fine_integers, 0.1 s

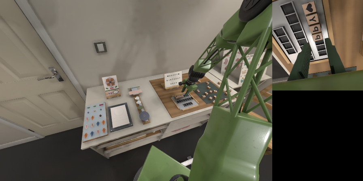R 709 150 59, 0 0 -100, 67 75 0, 33. Base. Camera 8 237 687, 59 36 -73, 52 -85 0
70888,14985,5898,11199,29345,13,3294,0,0,0

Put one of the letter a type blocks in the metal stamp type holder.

73117,12283,6875,11205,29350,12,3294,-12,7,-2
